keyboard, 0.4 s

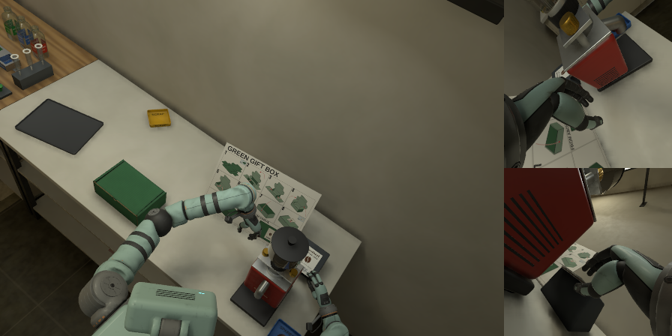R 486 1377 621, -30 46 84, -15 -89 43, 25, tips 12 21 105, 18 59 105, 3 59 105. L 226 1291 735, -23 97 8, -91 -24 34, 31, tips 13 -18 105, 18 -61 105, 4 -61 106. Base. Camera 2316, 15 77 62, 98 -19 0

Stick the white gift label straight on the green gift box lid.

R> a5 f1 w16
